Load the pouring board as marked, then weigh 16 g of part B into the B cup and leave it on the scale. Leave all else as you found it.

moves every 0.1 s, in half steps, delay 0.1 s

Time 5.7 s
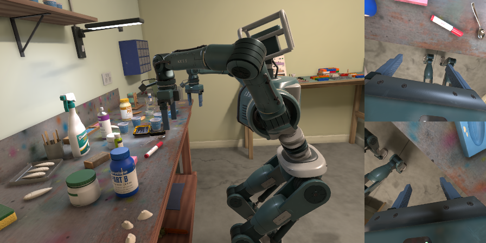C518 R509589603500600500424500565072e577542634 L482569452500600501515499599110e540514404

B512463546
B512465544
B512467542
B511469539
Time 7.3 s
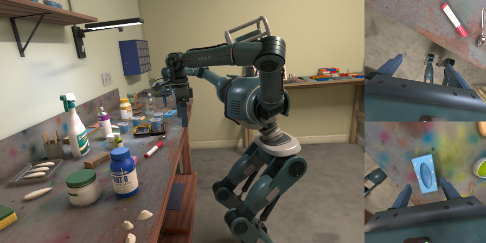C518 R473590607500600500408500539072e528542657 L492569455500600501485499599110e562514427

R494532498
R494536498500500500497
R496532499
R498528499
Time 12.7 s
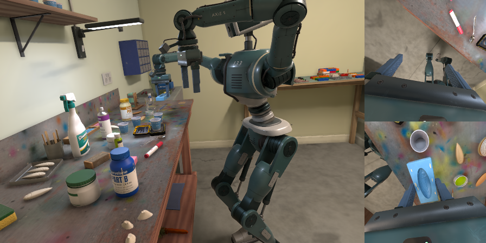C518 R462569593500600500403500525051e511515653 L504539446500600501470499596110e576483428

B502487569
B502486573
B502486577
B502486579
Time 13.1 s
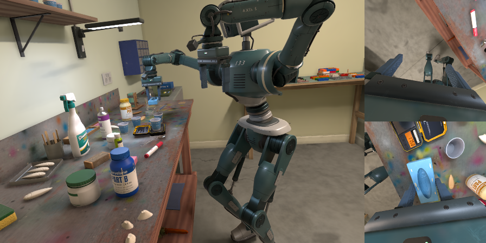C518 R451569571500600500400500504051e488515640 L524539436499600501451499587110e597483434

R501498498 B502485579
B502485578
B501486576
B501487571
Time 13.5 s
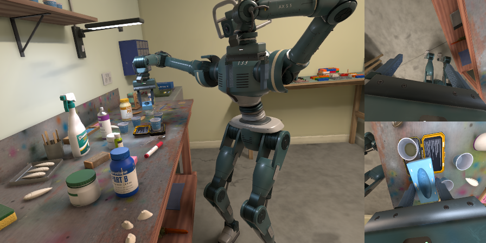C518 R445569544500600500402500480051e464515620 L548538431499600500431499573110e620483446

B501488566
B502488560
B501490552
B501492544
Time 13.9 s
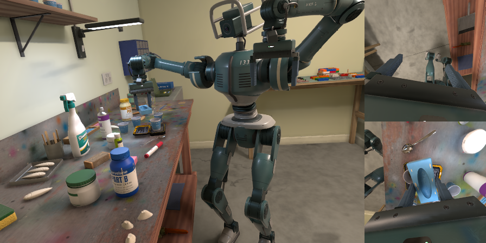C518 R445569521500600500408500461051e448515599 L568538431499600500418499558110e636483460

B501494535
B500495525
B500497515
R499498502498500499500
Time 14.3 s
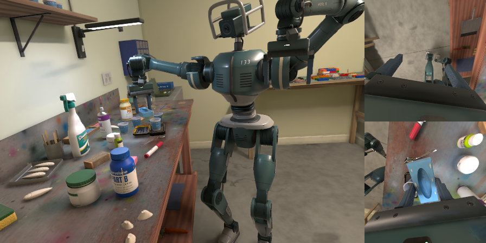C518 R447569510500600500412500452051e442515586 L578539432499600500413499550110e644483469

R500498500 B500500501
B500500501
B500499504
B500499506
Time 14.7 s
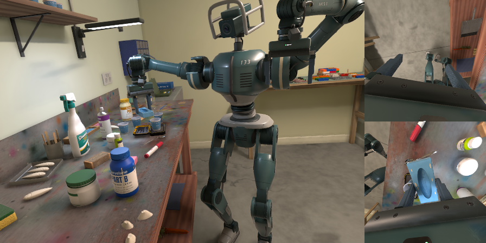C518 R447569510500600500412500452051e441515585 L579538432499600500413499549110e644483470

R500500500 B500499507
B500498508
B500498510
B500498511
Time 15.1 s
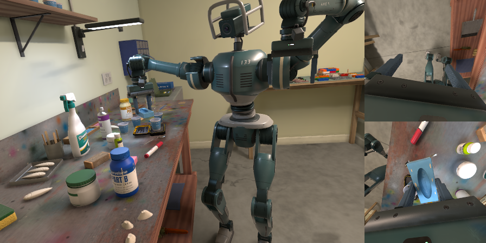C518 R448569507500600500414500450051e440515582 L581539433499600500412499547110e646483472

B500498512
B500497513
B500497514
B500497515
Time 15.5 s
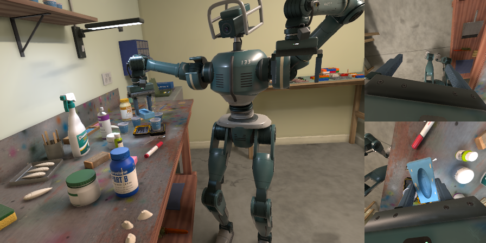C518 R449569503500600500416500446051e438515578 L585539434499600500410499544110e648483475

B501497516
B501497517
B500497517
B500497517
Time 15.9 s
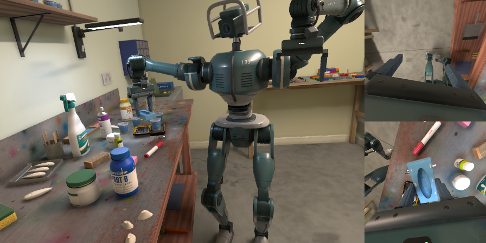C518 R450569498500600500418500443051e436515572 L589538435499600500408499540110e651483479

B500497517
B500497518
B500497518
B500496517
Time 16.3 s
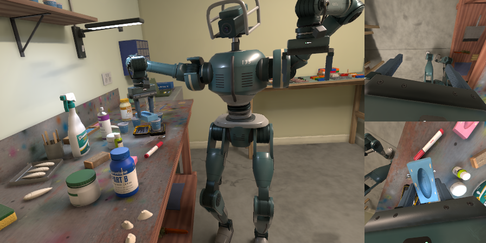C518 R452569492500600500422500438051e434515566 L595539437499600500406499534110e653483485

B500496517
B501497516
B501497516
B500497515
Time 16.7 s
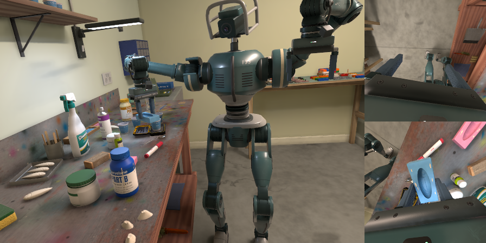C518 R455569486500600500425500434051e433515559 L600538439499600500404499529110e656483490

B500497515
B500498514
B500498512
B500498511
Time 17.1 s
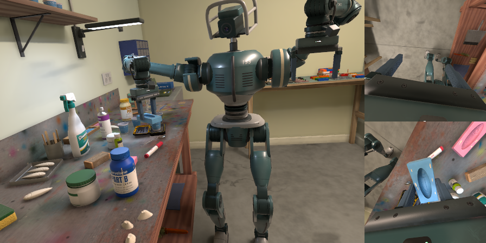C518 R457569482500600500428500431051e432515553 L604538441499600500403499525110e658483494

B500498510
B500498509
B500499507
B500499506
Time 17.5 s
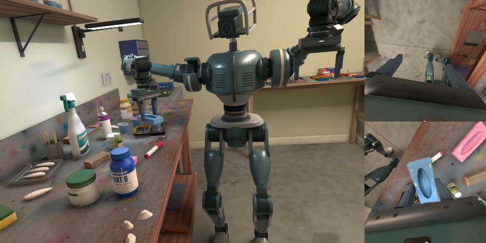C518 R458569479500600500430500429051e431515549 L606538442499600500403499522110e659483497

B500499505
B500499503
hold
hold
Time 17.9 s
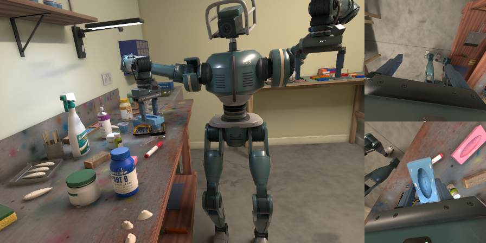C518 R459569478500600500431500428051e431515547 L608538443499600500402499521110e659483499

hold
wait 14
R487500520499504502500
R471502541498510503500
R456506562499514504500
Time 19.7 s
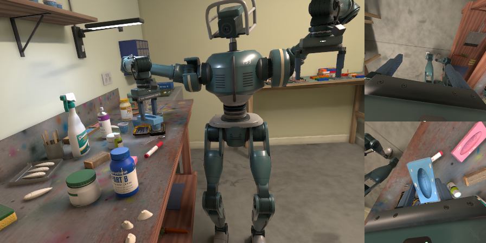C518 R457569480500600499429499429051e430516549 L608539443499600500402499521110e659483499

R448508576499516504500
R442508584498518506500
R441506586498520506500
R441506586499520507500
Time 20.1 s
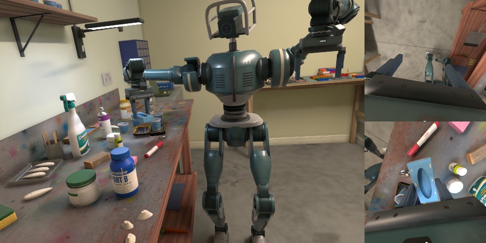C518 R447571495496600498422496437051e427530566 L608538443499600500402499521110e659483499

R441508586499520507500
R441508586499518507500e526564574
R440508587499518507500e533542579
R441506589499520507500e537524582
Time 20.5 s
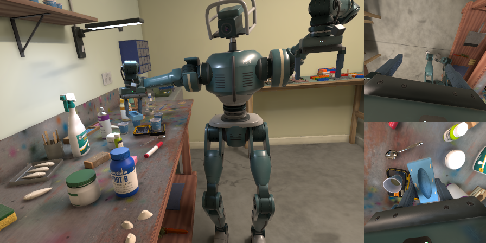C518 R433573515491600497413491451051e431547583 L608538443499600500402499521110e659483499

R440506587499520507500e542514583
R438506586499520507500e544498580
R438506583498520506500e545482573
R431508578499520504500e543470569
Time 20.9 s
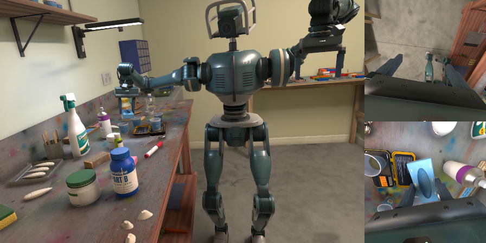C518 R419574534486599498407486465051e440550601 L608539443499600500402499521110e659483499

R423510569498522503500e533456549
R416512556499522502500e519448530
R412514545498522499500e502452507
R407516532498524496500e484476482
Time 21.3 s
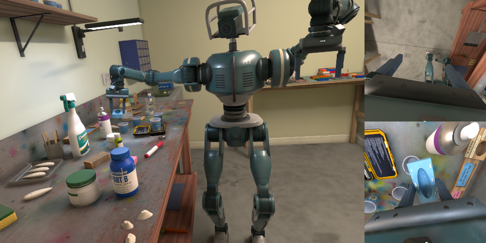C518 R402577549484599499403484480051e448542612 L608539443499600500402499521110e659483499

R401518519498524493500
R401520507499524492500
R403520501499524492500
R404518496499522492500
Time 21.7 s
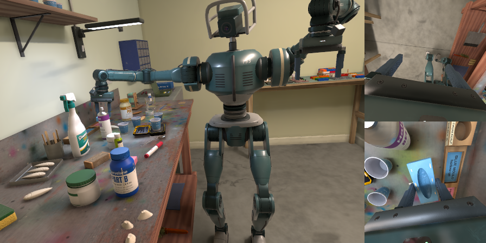C518 R381581553490599500401490499051e442537606 L608538443499600500402499521110e659482498

R405520495499520492500
R417524493499516494500
R425530492500512497500
R439532493500508497500
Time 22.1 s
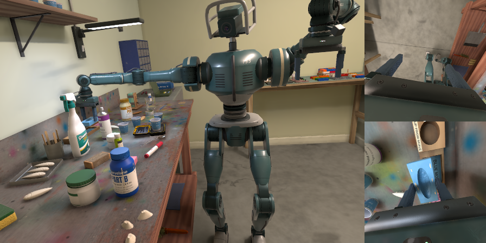C518 R361586553496600501401496513051e432536588 L608538443499600500402499521110e659482498

R461534492500504500500
R481526492
hold
hold
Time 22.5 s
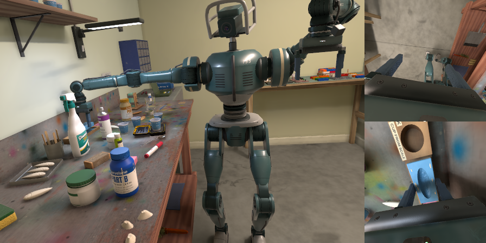C518 R354592552496600501401496516051e428536574 L608538443499600500402499521110e659482498

hold
hold
hold
hold
R504500511498502503500
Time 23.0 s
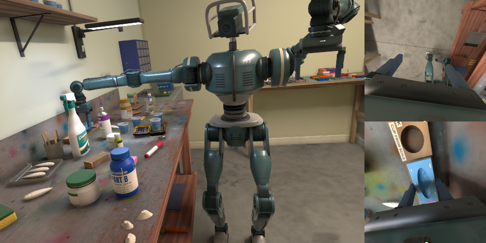C518 R354592552496600501401496516051e428536574 L608538443499600500402499521110e659482498

R508502519495504506500
R508504516
R505506504496500502500
R501510498498500503500
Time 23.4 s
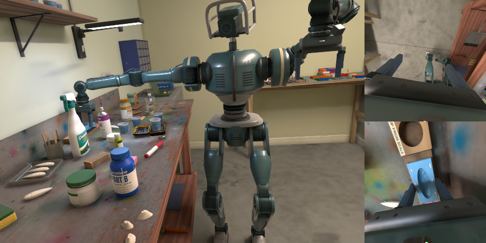C518 R355593555493600498402493517051e430536581 L608538443499600500402499521110e659482498

R500510500498500506500e505506519
R499508502e505506514
R502506501e502502507
R505502504e504500508
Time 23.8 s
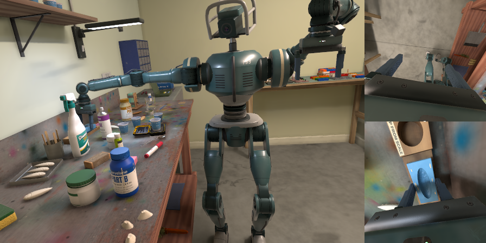C518 R355595555490599497402491517051e431537584 L608538443499600500402499521110e659483499

R507502508e503500510
R504506505502500494500e495500486
R500510500504500488500e488502457
R497512498504500485500
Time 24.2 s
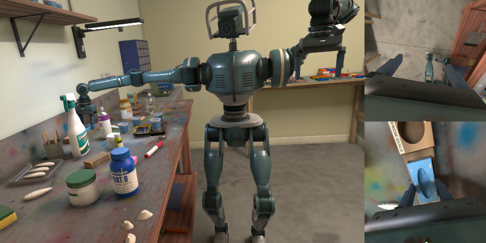C518 R356596556493600498402494517051e431537584 L608538443499600500402499521110e659483499

R497512498504500488500
R498506499502500494500
hold
hold
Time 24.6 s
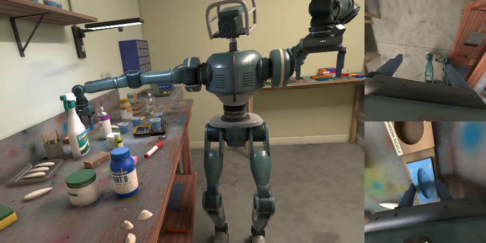C518 R356597555500600500402500517051e428537574 L608539443499600500402499521110e659483499

R500500500
hold
hold
hold
R500502500500500500515
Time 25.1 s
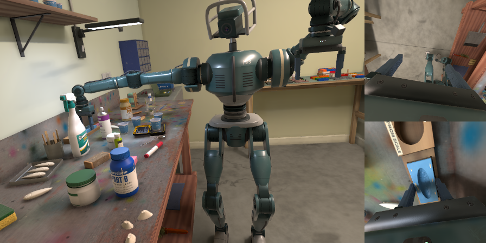C518 R356597555500600500402500517051e428537574 L608538443499600500402499521110e659483499

hold
hold
hold
hold
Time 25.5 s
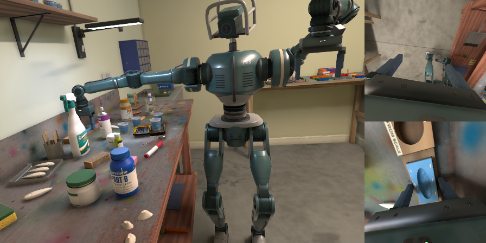C518 R356598555500600500402500517066e428537574 L608538443499600500402499521110e659483499

hold
R503480500
R511460499
R532450497
R555448497500500500506
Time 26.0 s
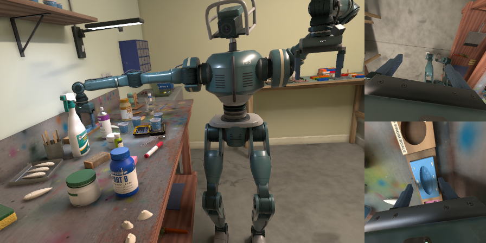C518 R358592555500600500402500517066e429537577 L608538443499600500402499521110e659483499

R575456498500498503500
R589466496500496503500
R599474496499496504500
R602482496499496504500e548512572
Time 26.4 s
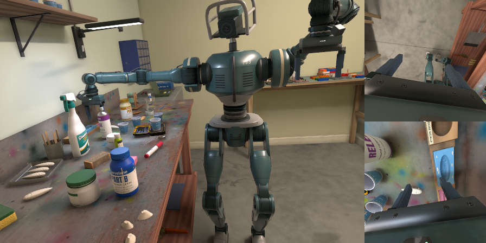C518 R375583554498600500401498516072e436536595 L608538443499600500402499521110e659483499

R605486493499494504500
R603486489499494504500
R602486480500494503500
R599488468499494502500e520506520
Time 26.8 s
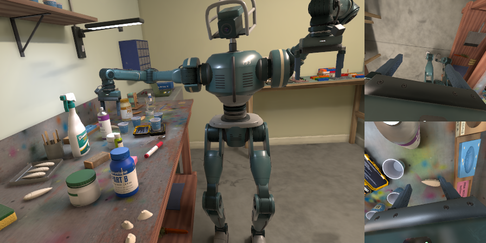C518 R397579552492600500401492512072e445538610 L608538443499600500402499521110e659483499

R592490453500496500500e505506506
R583492438e485492486
R570494423500498497500e469478465
R559496411e456480446 Le499496502
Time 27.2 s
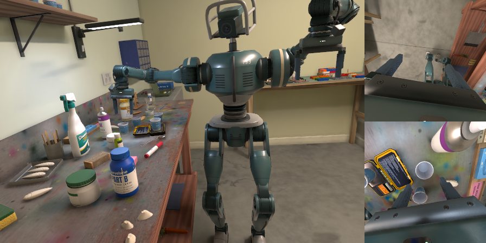C518 R414577543491600500401491510072e447538612 L608539443499600500402499521110e659483499

R549498404499498494500e450486431
R541500402e447500415
R537498400499498494500
R536496401
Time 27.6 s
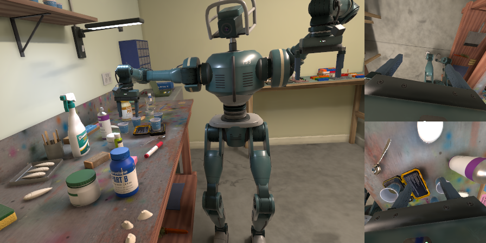C518 R426576520493600500401494508072e436535597 L608538443499600500402499521110e659483499

R536498401501500496500
R535498400
R533500402498500496500
R532500401498500496500
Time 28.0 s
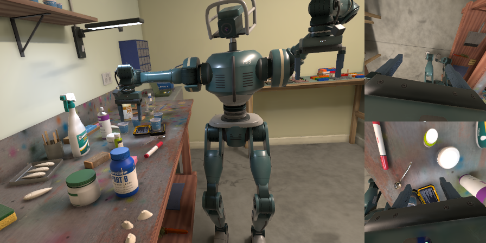C518 R434576499496600500400496508072e428535575 L608538443499600500402499521110e659483499

R527504400500500497500
R523510399500500497500e503498398 Le498500499
R517514399500500497500
R510516399
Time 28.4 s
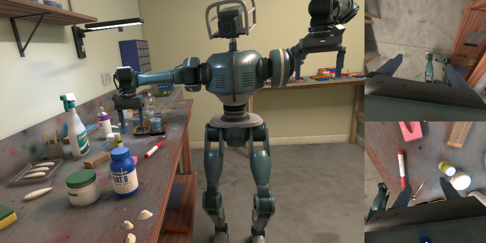C518 R439577479499600501400499508072e427536552 L608539443499600500402499521110e659483499

R503524398498500499500
R495530399
R489534403
R487536406
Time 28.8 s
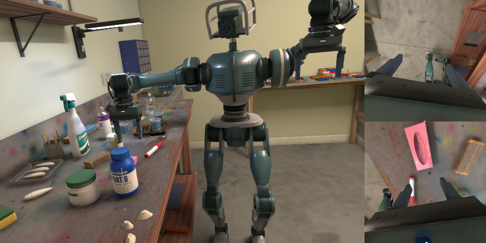C518 R440583454500600501400500509072e432537531 L608538443499600500402499521110e659483499

R486532423
R489524443
R490514467e521498470
R494506488e506494492
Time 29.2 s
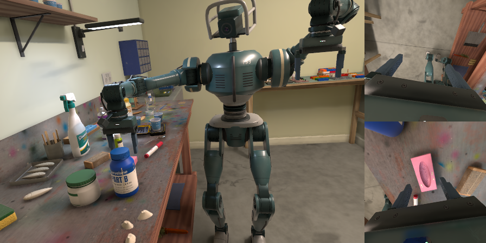C518 R438589439500600500400500508072e441539515 L608538443499600500402499521110e659483499

hold
hold
hold
hold
R500502500500500500497
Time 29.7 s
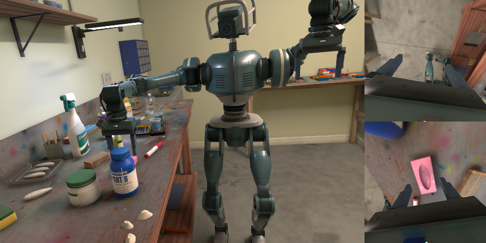C518 R438589439500600500400500508072e442539514 L608538443499600500402499521110e659483499

R500516500
R500532500501500498497
R499538502
R500534503
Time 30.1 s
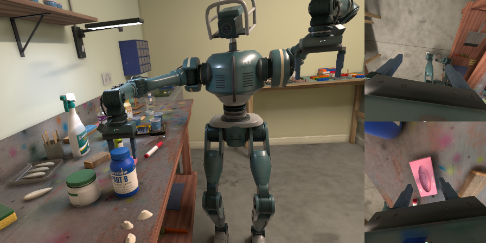C518 R438594439500600500400500508067e442540513 L608538443499600500402499521110e659483499

R500528500
R500522500
R500512500
R500504500
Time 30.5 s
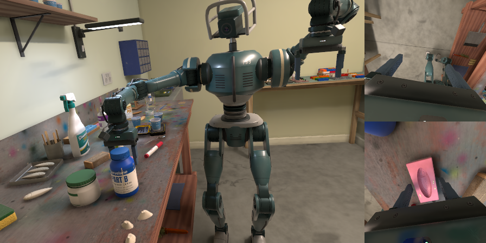C518 R438599439500600500400500508067e442543514 L608538443499600500402499521110e659483499

hold
R500500500500500500497
hold
hold
R500500500500500500497
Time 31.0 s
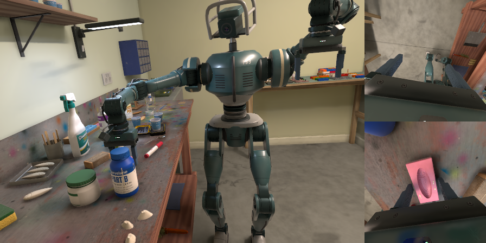C518 R438600439500600500400500508064e442543514 L608538443499600500402499521110e659483499

hold
R500500500500500500497
hold
R500500500500500500497
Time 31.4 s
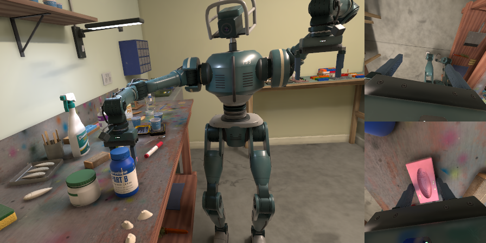C518 R438600439500600500400500508058e442543514 L608538443499600500402499521110e659483499

hold
R500500500500500500497
hold
R500500500500500500497
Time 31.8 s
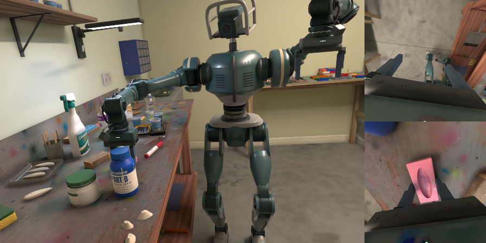C518 R438599439500600500400500508053e442543514 L608538443499600500402499521110e659483499

hold
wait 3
R500478503
R501452511
R505432532
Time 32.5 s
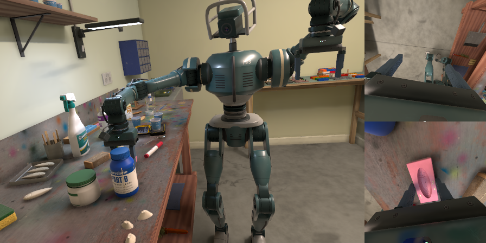C518 R438598439500600501400500508051e442543514 L608539443499600500402499521110e659483499

R510428556
R511428574e459472569
R509434583499500502500
R503446591
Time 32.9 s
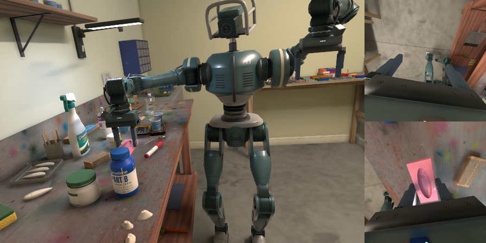C518 R439583450500600500400500508051e435537524 L608538443499600500402499521110e659483499

R495460598
R484476602502502501500
R476488603500502503500
R472496605500504503500
